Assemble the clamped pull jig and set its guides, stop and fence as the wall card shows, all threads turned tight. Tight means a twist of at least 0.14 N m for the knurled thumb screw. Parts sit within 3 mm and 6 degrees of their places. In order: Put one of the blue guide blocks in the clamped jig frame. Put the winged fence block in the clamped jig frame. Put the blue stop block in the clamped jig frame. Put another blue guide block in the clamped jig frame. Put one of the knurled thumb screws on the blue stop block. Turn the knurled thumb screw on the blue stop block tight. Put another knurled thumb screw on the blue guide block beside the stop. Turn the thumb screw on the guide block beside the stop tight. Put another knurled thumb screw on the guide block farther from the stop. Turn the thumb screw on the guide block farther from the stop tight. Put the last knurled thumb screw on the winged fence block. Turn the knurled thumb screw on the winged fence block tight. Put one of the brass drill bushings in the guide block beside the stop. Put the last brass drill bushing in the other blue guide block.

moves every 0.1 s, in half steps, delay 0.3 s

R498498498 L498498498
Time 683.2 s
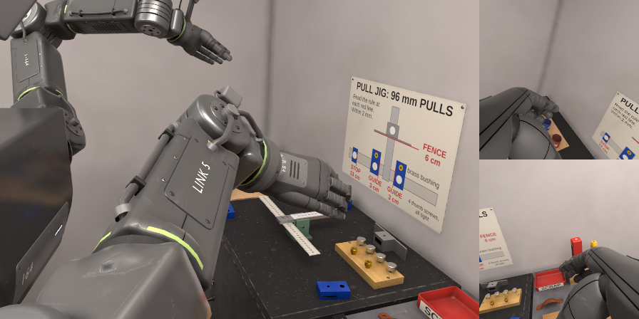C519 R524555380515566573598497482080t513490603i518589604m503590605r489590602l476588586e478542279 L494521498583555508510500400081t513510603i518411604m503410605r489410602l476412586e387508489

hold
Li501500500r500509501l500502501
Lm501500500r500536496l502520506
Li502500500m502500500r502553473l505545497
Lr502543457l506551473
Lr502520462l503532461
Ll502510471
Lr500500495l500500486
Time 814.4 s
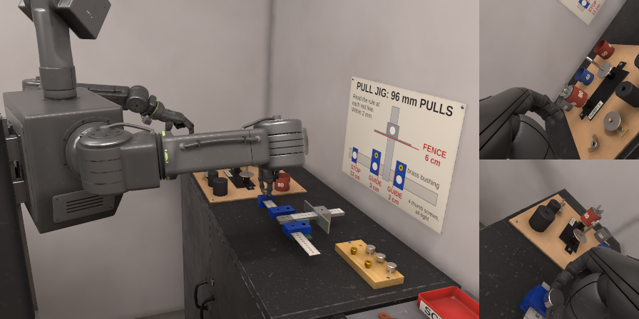C519 R522620530500600500470500595007t509525605i516553605m506538559r492534553l482534547e520556437 L452600598519594528406526477053t512494604i520428605m505428606r492466556l482467550e348559566

Rt502496500i499506501
Rt498497500i501504500
Rt492499500i508500500
Rt486504500i512496500
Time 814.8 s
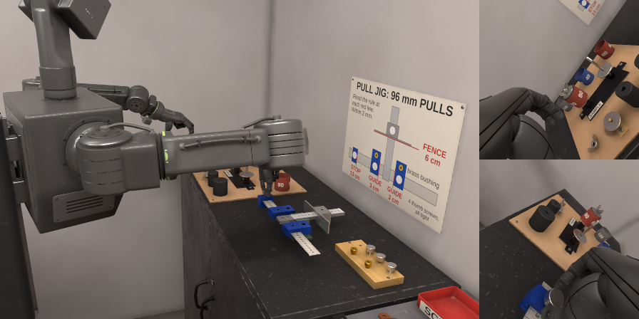C519 R522620530500600500470500595012t513523605i513557606m506538559r492534553l482534547e520556437 L452600598519594528406526477053t512494604i520428605m505428606r492466556l482467550e348559566

Rt486507500i512494500
Rt493508499i506493499
Rt502509499i499491498
Rt508511499i495489498
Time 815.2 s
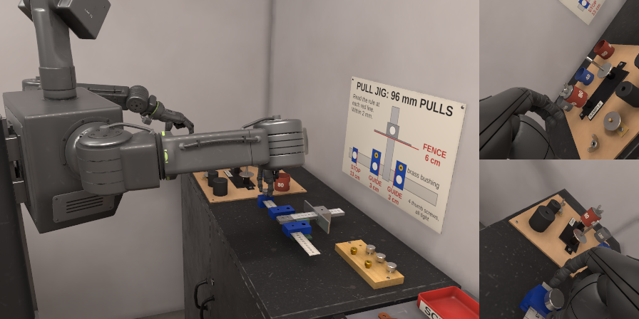C519 R522620530500600500470500595012t503522605i522557606m506538559r492534553l482534547e520556437 L452600598519594528406526477053t512494604i520428605m505428606r492466556l482467550e348559566

Rt509510499i495490498
Rt508504500i496495499
Ri496495498
Rt509504499i496495497
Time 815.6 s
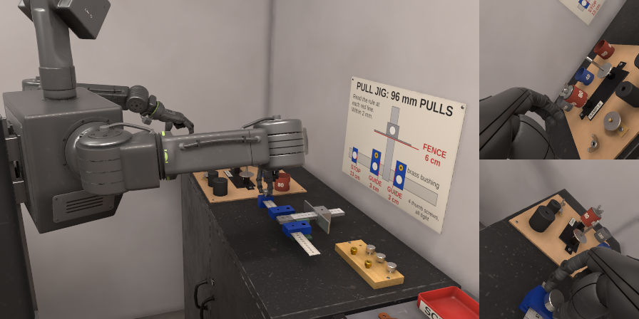C519 R522620530500600500470500595000t501532604i524548605m506538559r492534553l482534547e520556437 L452600598519594528406526477053t512494604i520428605m505428606r492466556l482467550e348559566

Rt509505498i495495497
Rt510506497i494495497
Rt510507497
Rt510509497i496493497
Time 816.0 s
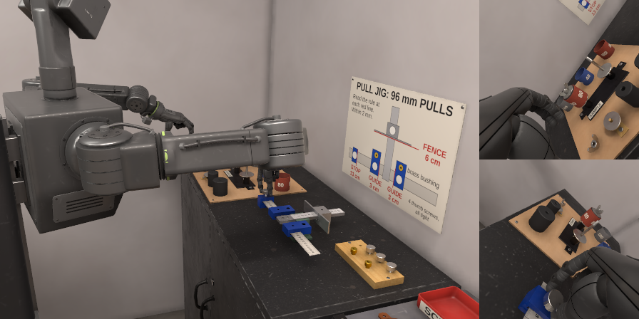C519 R522620530500600500470500595002t503529605i521550605m506538559r492534553l482534547e520556437 L452600598519594528406526477053t512494605i520428605m505428606r492466556l482467550e348559566

Rt509510497i498492498
hold
Rt503498500i498504501
Rt502496500i498506500
